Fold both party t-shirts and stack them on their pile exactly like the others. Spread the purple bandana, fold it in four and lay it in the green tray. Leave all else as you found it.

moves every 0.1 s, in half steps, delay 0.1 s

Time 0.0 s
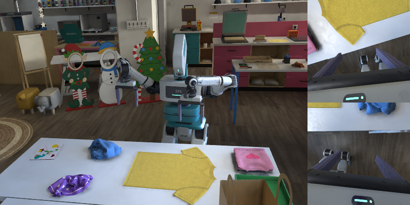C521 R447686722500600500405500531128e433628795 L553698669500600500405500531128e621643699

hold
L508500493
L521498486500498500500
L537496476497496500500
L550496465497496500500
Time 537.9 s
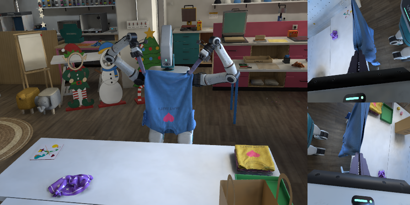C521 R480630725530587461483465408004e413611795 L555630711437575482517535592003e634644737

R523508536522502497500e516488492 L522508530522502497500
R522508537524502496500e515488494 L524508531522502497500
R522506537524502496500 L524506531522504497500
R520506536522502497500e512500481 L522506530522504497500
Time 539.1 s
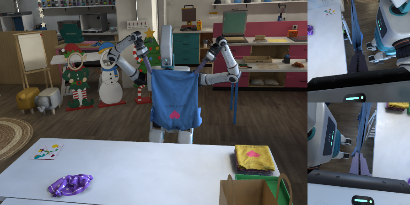C521 R490633741533594493479500402004e419609788 L566633725440579513521500598003e637644740

L500500500
hold
hold
hold
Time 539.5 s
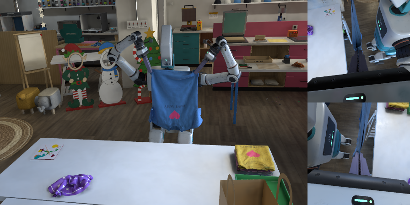C521 R490633741533594493479500402004e419609788 L566633725440579513521500598003e637644740

hold
hold
hold
hold
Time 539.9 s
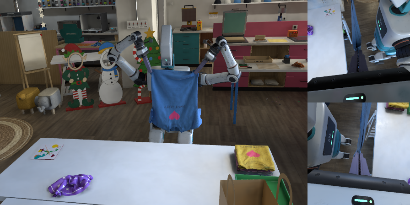C521 R490633741533594493479500402004e419609788 L566633725440579513521500598003e637644740

hold
hold
hold
hold
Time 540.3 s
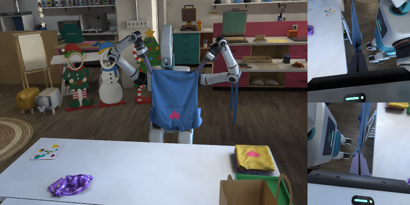C521 R490633741533594493479500402004e419609788 L566633725440579513521500598003e637644740

hold
hold
hold
hold
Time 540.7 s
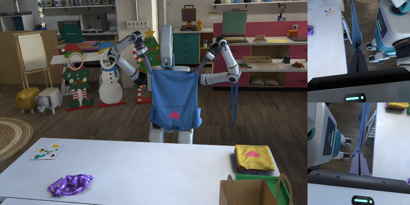C521 R490633741533594493479500402004e419609788 L566633725440579513521500598003e637644740

hold
hold
hold
hold
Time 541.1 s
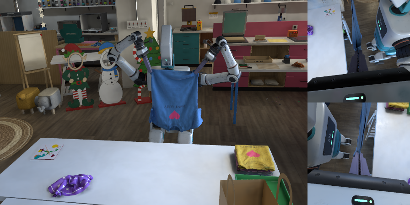C521 R490633741533594493479500402004e419609788 L566633725440579513521500598003e637644740

hold
hold
hold
hold
hold
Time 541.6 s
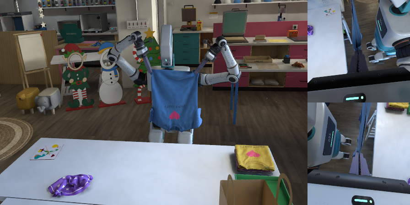C521 R490633741533594493479500402004e419609788 L566633725440579513521500598003e637644740

hold
hold
hold
B505500497
B518500490
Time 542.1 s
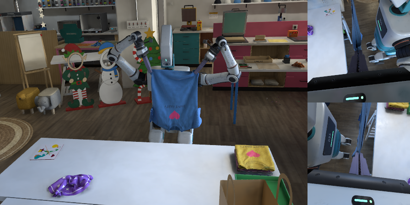C521 R490633741533594493479500402004e419609788 L566633725440579513521500598003e637644740

B534499482
B544499476
B545499475
R499498502 B537500480
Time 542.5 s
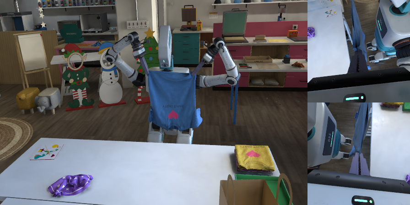C521 R483633731533594491474500403004e414609781 L558633710440579516526500597003e630644723

B521500489
B510500501
B515500516
B529501531
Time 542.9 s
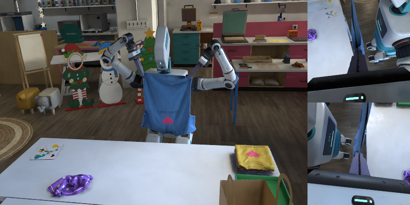C521 R477633721533594490471500404004e411609774 L552633698441579519529499596003e624644708

R500504490 B542501541
L501502493 B546501542
B539501536
B524501523
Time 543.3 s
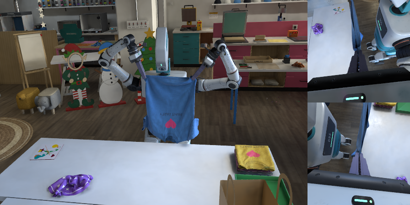C521 R482633701533594494482500402004e409609746 L558633687439579512518500598003e629644704

hold
hold
hold
R498500499
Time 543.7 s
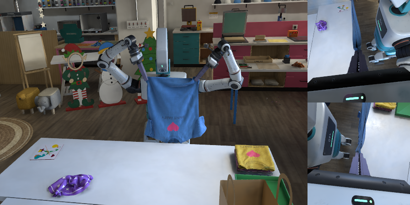C521 R484633694534594495486500401004e410609736 L561633683439579509515500599003e631644703

hold
hold
hold
hold
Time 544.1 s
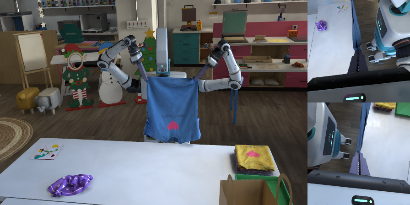C521 R484633694534594495486500401004e410609736 L561633683439579509515500599003e631644703

hold
hold
hold
hold
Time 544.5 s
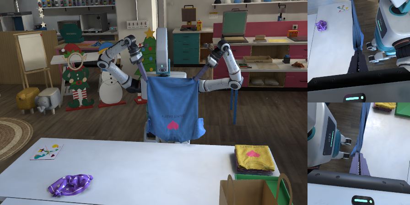C521 R484633694534594495486500401004e410609736 L561633683439579509515500599003e631644703

hold
hold
hold
hold
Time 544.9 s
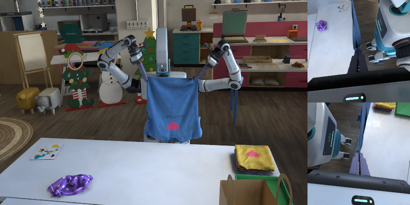C521 R484633694534594495486500401004e410609736 L561633683439579509515500599003e631644703

hold
hold
hold
hold
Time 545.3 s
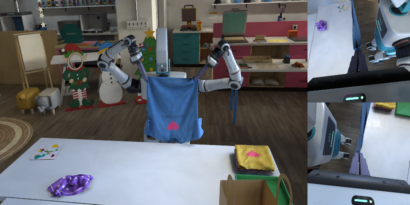C521 R484633694534594495486500401004e410609736 L561633683439579509515500599003e631644703

hold
hold
hold
hold
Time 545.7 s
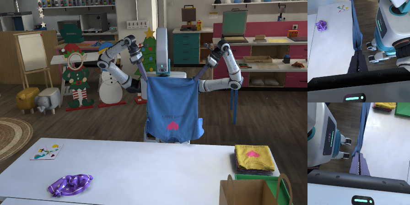C521 R484633694534594495486500401004e410609736 L561633683439579509515500599003e631644703

hold
hold
hold
hold
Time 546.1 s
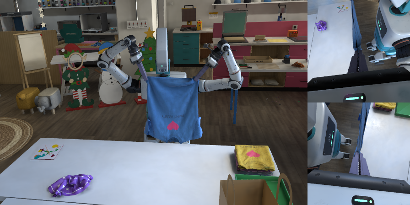C521 R484633694534594495486500401004e410609736 L561633683439579509515500599003e631644703

hold
hold
hold
hold
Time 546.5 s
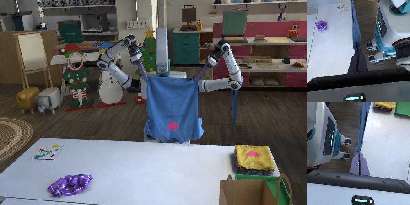C521 R484633694534594495486500401004e410609736 L561633683439579509515500599003e631644703

hold
hold
hold
hold
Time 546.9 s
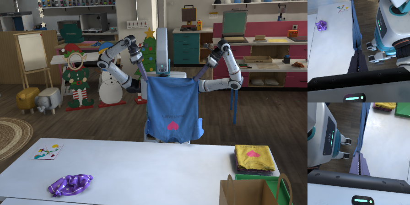C521 R484633694534594495486500401004e410609736 L561633683439579509515500599003e631644703

hold
hold
hold
hold
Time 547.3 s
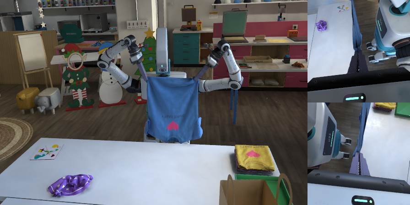C521 R484633694534594495486500401004e410609736 L561633683439579509515500599003e631644703

hold
hold
hold
hold
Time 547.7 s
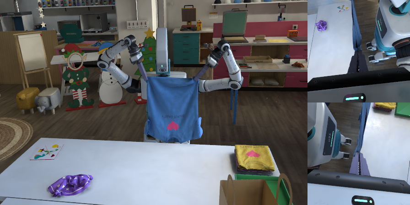C521 R484633694534594495486500401004e410609736 L561633683439579509515500599003e631644703

hold
hold
hold
hold
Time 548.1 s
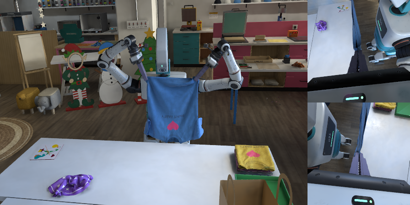C521 R484633694534594495486500401004e410609736 L561633683439579509515500599003e631644703

hold
hold
hold
hold
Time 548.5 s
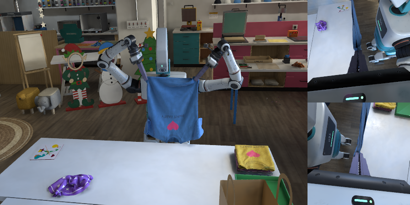C521 R484633694534594495486500401004e410609736 L561633683439579509515500599003e631644703

hold
hold
hold
hold
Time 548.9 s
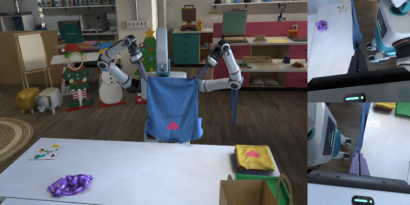C521 R484633694534594495486500401004e410609736 L561633683439579509515500599003e631644703

hold
hold
hold
hold
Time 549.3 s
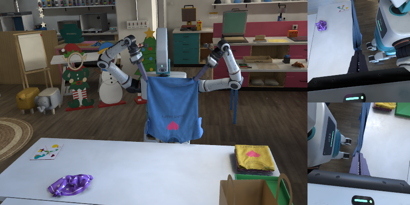C521 R484633694534594495486500401004e410609736 L561633683439579509515500599003e631644703

hold
hold
R497502488 L498502486
R497504472497500500500 L497504472497500500500
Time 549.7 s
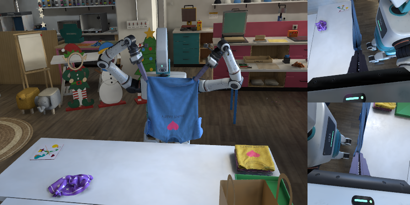C521 R484633694534594495486500401004e410609736 L561633683439579509515500599003e631644703

R496510456 L493510457496500499500
R494514447494500501500 L492514445494500501500
R491522437492500501500e506508482 L492522435494500501500
R490528431492502501500e505508481 L490528431492500501500
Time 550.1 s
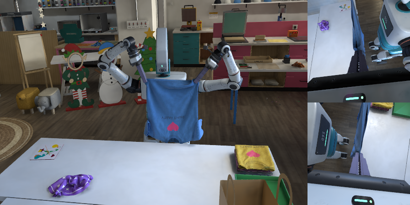C521 R482635685533594493486497401004e411610732 L560635674439579507515503599003e628645700

R491536434493502499500e500514477 L491538434492500501500
R491544440494500501500e497518478 L492546438494500501500
R492550445493500502500e495520481 L493552444494498501500
R494554447492500501500e491522483 L492554448492498501500
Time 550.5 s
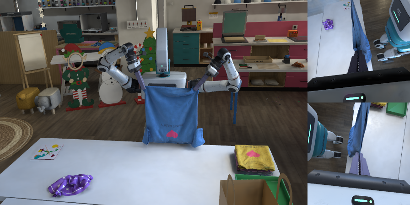C521 R480643671533594488485493401004e411613728 L557643659438579504515507599003e626648696

R494558449493500499500e491522483 L495556451
R493558451494500501500 L494556449494500501500
R491556450493500502500 L492556448492500501500
R492554448492500501500 L492556448492500501500
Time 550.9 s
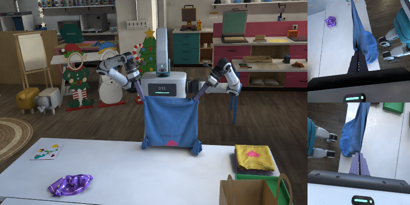C521 R479656660532593484486488402004e410618723 L556656648438578500515512598003e627654695

R492554445490500500500 L494554447492498501500e500518497
R492554445492502501500 L494554447492498501500e500516497
R492552445492502501500 L494552447490500500500
R494552447490500500500e501518483 L492554445489500501500
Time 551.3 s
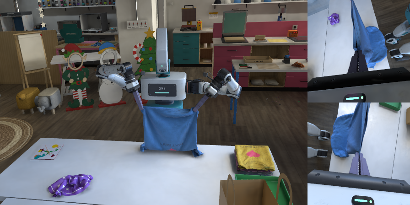C521 R477668648531593478485482403004e409624719 L554668636437577495515518597003e626658694

R491554447492500501500 L492554445490498503500
R494552447490500503500 L494552447492498501500
R494554447489500501500 L495552445490500500500
R492554445487500500500 L492554445489500501500
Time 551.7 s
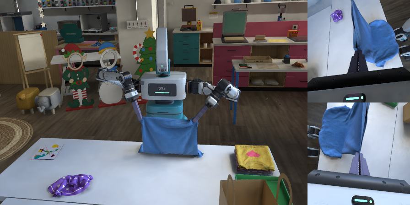C521 R475680636530591472486475404004e410629714 L552680624436576490514525596003e624663691

R492552445487500500500 L492554445488500503500
R494552447486500502500e507520485 L494552447486498502500
R493548451488502503500 L494548449486498502500
R493540457489500501500 L495542455487500500500
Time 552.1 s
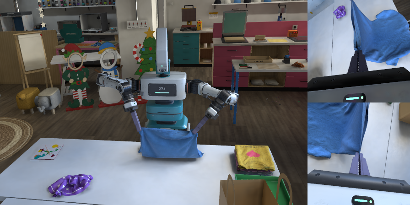C521 R473692624529588464486466407004e410635710 L550692612435574483514533593003e621669689

R494532465490500500500 L496532466492500501500e491506493
R495524473492500501500 L497522475493498502500
R499510489 L500510487
R500504497 L500504497498500499500
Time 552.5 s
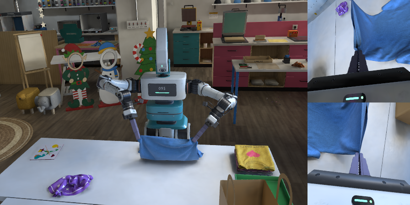C521 R472700616528586458487460409004e411639707 L549699604434572478514540591003e618671687

hold
hold
hold
hold
hold
